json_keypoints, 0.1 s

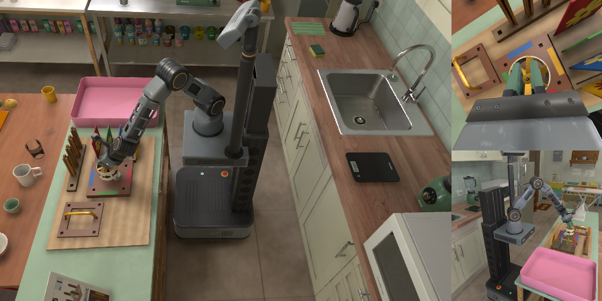R 510 258 153, 62 -18 -76, -28 -96 0, 17. Base. Camera 106 1133 1336, -8 -62 -78, -100 4 7
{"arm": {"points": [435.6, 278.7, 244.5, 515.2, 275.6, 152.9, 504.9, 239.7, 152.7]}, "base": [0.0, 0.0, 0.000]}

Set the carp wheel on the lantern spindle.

{"arm": {"points": [435.7, 279.0, 243.6, 517.0, 281.9, 151.9, 503.2, 233.8, 151.8]}, "base": [0.2, 0.0, 0.000]}
